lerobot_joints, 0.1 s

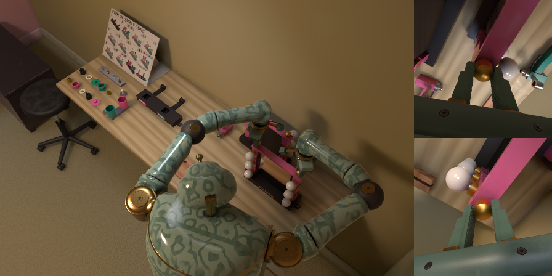R joints 114 45 -113 103 129 -93 149, 474 -228 269, 0 0 -100, 92 39 0, 24. L joints 105 -6 -109 48 140 -98 163, 561 -24 266, 0 0 -100, -99 14 0, 24. Torso joints 368. Base. Camera -410 -199 1641, 54 23 -81, 34 -94 -3
{"right_j1.pos": 113.6, "right_j2.pos": 44.7, "right_j3.pos": -112.7, "right_j4.pos": 102.8, "right_j5.pos": 128.7, "right_j6.pos": -93.0, "right_j7.pos": 149.2, "right_grip.pos": 22, "left_j1.pos": 104.6, "left_j2.pos": -6.3, "left_j3.pos": -109.3, "left_j4.pos": 47.9, "left_j5.pos": 140.2, "left_j6.pos": -98.1, "left_j7.pos": 163.0, "left_grip.pos": 22, "t1.pos": 368.3, "forward.pos": 0.0, "left.pos": 0.0, "turn_left.pos": 0.0}

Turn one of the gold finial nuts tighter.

{"right_j1.pos": 115.7, "right_j2.pos": 44.1, "right_j3.pos": -115.6, "right_j4.pos": 102.8, "right_j5.pos": 129.0, "right_j6.pos": -90.6, "right_j7.pos": 163.8, "right_grip.pos": 35, "left_j1.pos": 104.6, "left_j2.pos": -6.3, "left_j3.pos": -109.1, "left_j4.pos": 47.9, "left_j5.pos": 140.2, "left_j6.pos": -98.2, "left_j7.pos": 162.7, "left_grip.pos": 0, "t1.pos": 368.3, "forward.pos": 0.0, "left.pos": -0.1, "turn_left.pos": 0.0}
